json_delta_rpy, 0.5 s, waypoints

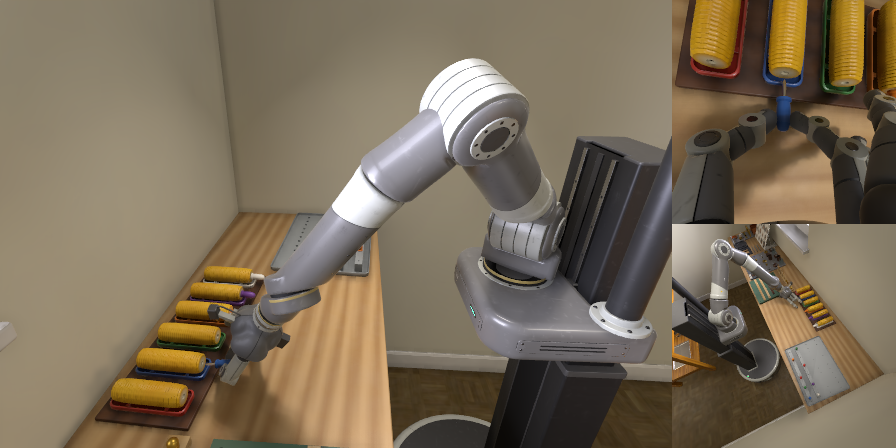R 662 111 52, 55 -18 -82, -4 -98 19, 11, tips 0 -19 175, 30 95 177, 0 15 178, -30 94 176. Base. Camera 413 692 660, 4 -90 -43, -100 -4 1

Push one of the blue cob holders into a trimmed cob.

{"arm": {"position": {"x": 22.2, "y": -0.6, "z": -5.3}, "rotation": {"roll": -0.5, "pitch": -4.5, "yaw": 0.0}, "grip": 0.00, "thumb": {"thumb_x": 0.0, "thumb_y": 8.0, "thumb_z": -3.4}, "index": {"index_x": 0.0, "index_y": -0.1, "index_z": 0.1}, "middle": {"middle_x": 0.0, "middle_y": -13.3, "middle_z": -5.4}, "ring": {"ring_x": 0.0, "ring_y": 0.1, "ring_z": -0.6}}}
